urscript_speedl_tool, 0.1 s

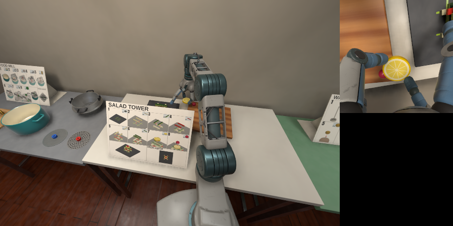R 114 560 691, 1 100 0, -39 0 92, 51, tips 0 -34 157, 110 0 149, 0 35 157, -110 0 149. Base. Camera 669, 0 71 71, 100 0 0

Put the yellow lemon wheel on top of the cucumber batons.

speedl(in_tool([0.218, 0.057, -0.013, -0.02, 0.03, 0.05]), a=5)
rq_move(198)
set_thumb([0.000, 0.000, 0.000])
set_index([0.000, 0.000, 0.000])
set_middle([0.000, 0.000, 0.000])
set_ring([0.000, 0.000, 0.000])
set_base([0.000, 0.000, 0.00])
